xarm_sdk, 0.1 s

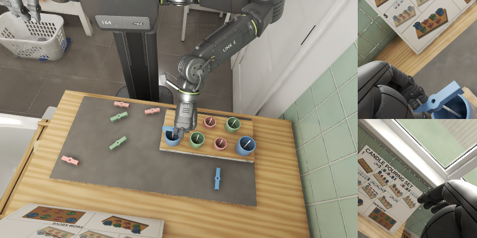R 492 -25 508, 10 -6 -99, 97 -23 11, 81, tips 13 -10 103, 18 89 104, 3 90 105, -11 90 102, -24 88 86. L 536 203 126, 0 0 -100, -99 14 0, 9, tips 12 -28 105, 20 -50 106, 5 -50 105, -8 -35 49, -18 -34 44. Base. Camera 822 157 713, -48 7 -87, 3 100 6
right.set_servo_cartesian([491.9, -24.9, 507.8, 173.6, 1.7, 76.2])
right.set_gripper_position(850)
right.move_thumb(12.6, -10.3, 103.3)
right.move_index(17.7, 89.0, 104.3)
right.move_middle(3.3, 89.5, 105.3)
right.move_ring(-10.5, 89.9, 102.2)
right.move_little(-23.7, 87.9, 85.7)
left.set_servo_cartesian([535.9, 202.9, 126.4, 179.8, 0.1, -98.3])
left.set_gripper_position(94)
left.move_thumb(12.2, -28.5, 104.6)
left.move_index(20.2, -49.6, 105.9)
left.move_middle(4.8, -50.4, 105.2)
left.move_ring(-8.4, -34.8, 48.6)
left.move_little(-18.1, -33.9, 44.5)
base.move(0.0, 0.0, 0.0)

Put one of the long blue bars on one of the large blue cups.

right.set_servo_cartesian([491.8, -25.0, 507.8, 173.6, 1.7, 76.2])
left.set_servo_cartesian([534.7, 203.1, 113.8, 179.8, 0.0, -96.5])
left.set_gripper_position(0)
left.move_thumb(13.2, -38.2, 102.6)
left.move_index(19.3, -44.5, 104.4)
left.move_middle(5.4, -47.2, 104.2)
left.move_ring(-8.5, -35.0, 48.3)
left.move_little(-17.7, -33.9, 44.5)
base.move(0.0, 0.2, 0.0)
